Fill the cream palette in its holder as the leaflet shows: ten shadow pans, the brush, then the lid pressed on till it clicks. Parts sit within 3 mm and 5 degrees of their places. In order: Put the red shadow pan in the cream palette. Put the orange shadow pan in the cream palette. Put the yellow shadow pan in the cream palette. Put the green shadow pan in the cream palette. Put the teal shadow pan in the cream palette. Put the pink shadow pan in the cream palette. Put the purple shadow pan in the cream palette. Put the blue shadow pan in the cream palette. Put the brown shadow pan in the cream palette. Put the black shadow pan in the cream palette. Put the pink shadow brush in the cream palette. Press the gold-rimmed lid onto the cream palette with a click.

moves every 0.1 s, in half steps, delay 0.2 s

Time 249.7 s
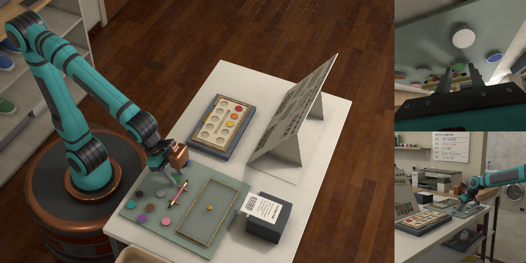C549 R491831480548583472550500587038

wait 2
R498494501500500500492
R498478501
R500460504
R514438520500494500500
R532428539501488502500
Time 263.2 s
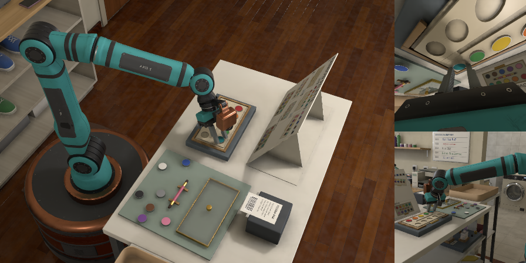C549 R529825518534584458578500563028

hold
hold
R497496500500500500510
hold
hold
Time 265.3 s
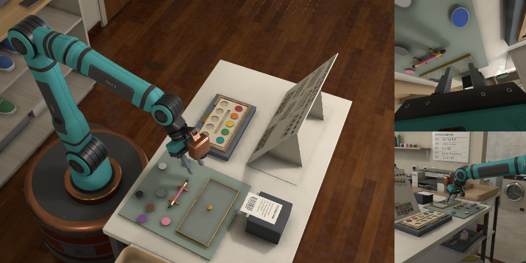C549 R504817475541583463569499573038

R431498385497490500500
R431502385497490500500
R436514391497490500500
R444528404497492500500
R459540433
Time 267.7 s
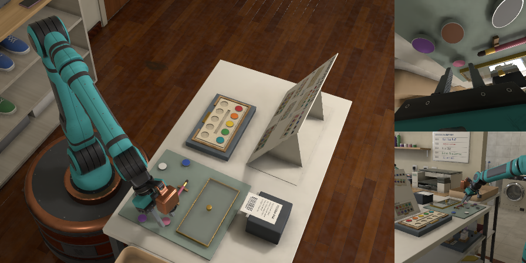C549 R484830437545582466561500580038

R498500501
hold
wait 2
R498498501500500500485
hold
hold
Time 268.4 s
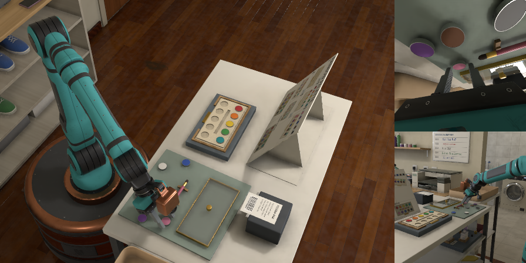C549 R484831437545582466561500580029

hold
R500494503500500500492
R500478503
R502458506
R508438524500498500500
R518428549498494501500
R530440583500490503500
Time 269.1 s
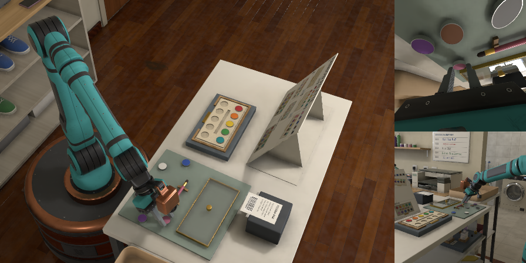C549 R485825438545582466560500580028

R540460607501486502500
R548482621502484503500
R549492627502484503500
R548498629502484503500
R547500629504484502500
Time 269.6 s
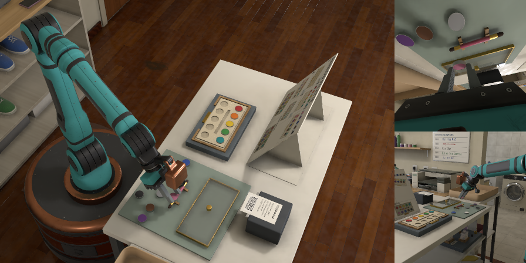C549 R492817457546583469554501584028

R548500628504484502500
R549500628504484503500
R550500628502484504500
R549500628504484503500
R548498628504484503500
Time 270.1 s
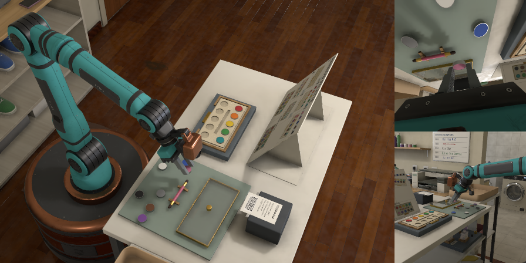C549 R503817485547585476544502590028

R549498629503484503500
R550498629503482503500
R549500629503482503500
R547500628503484503500
R547500628503484503500
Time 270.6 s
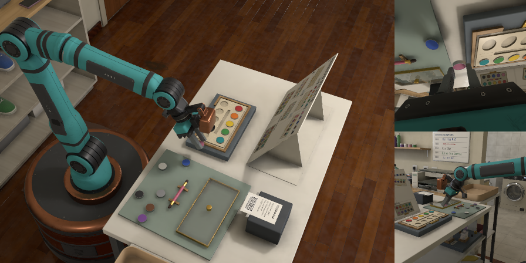C549 R514817512547586482533502594028

R550500629503484503500
R550500629503484503500
R550500628503484503500
R546500627505484503500
R546504621505484503500
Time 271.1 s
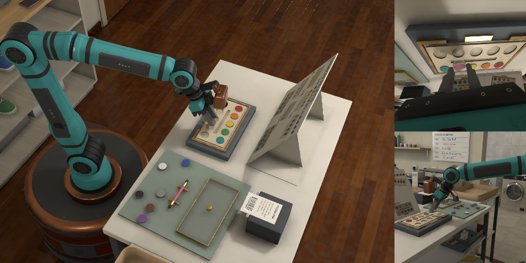C549 R526817543546588489521502598028

R542508612505486503500
R532516586502488502500
R521520560
R510516531502496500500
hold
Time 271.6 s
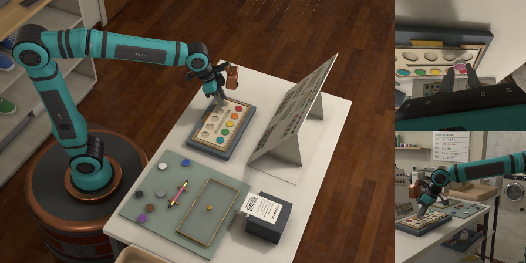C549 R534820564545589494511501599028

hold
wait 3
R496498500
R496498498
hold
hold
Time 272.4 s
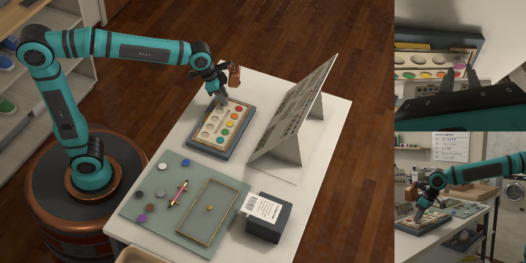C549 R535821566545589495511500599028

hold
R500504500
R500510498
R502514498
R500510498
R500506500499500494500
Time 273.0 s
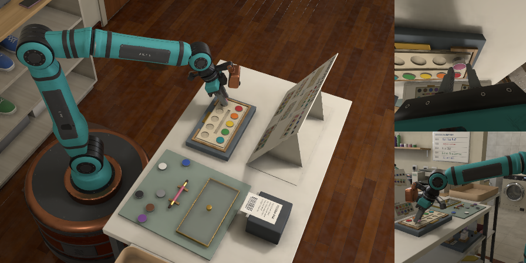C549 R535823565545589495511500599028

R498504500499500488500
R496502500498500482500
R494502501498500480500
R496498500498500484500
hold
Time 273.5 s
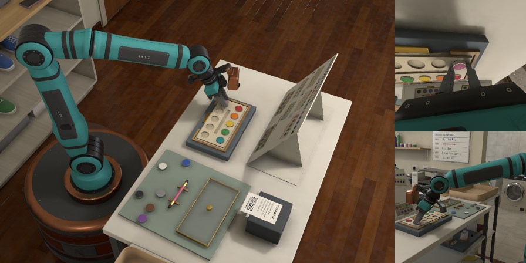C549 R535824565551586495511500599028

hold
hold
R496498500500500500510
hold
hold
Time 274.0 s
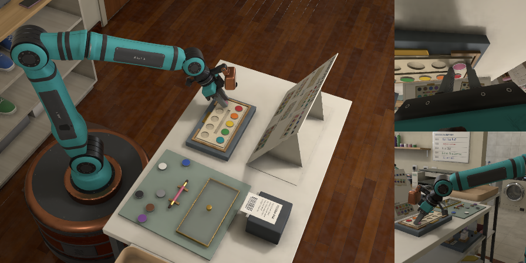C549 R535825565555583494511500599038

hold
R498494500
R496478498
R493462491500502500500
R476456460500508500500
R458462428500514500500
